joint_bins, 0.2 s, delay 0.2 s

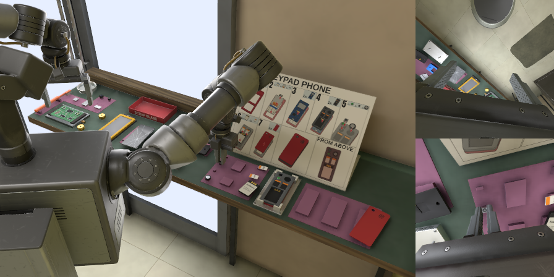R joints -50 132 16 111 -44 11 -7, 447 -462 26, 0 0 -100, -54 -84 0, 10. L joints 155 -2 -118 104 -39 56 -154, 386 -16 331, 0 0 -100, 0 100 0, 110. Torso joints 802. Base. Camera -608 -363 941, 79 -4 -61, -6 -100 -1

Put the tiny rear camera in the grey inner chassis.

138 126 125 130 123 133 126 21 128 128 128 128 128 128 128 255 128 128 128 128
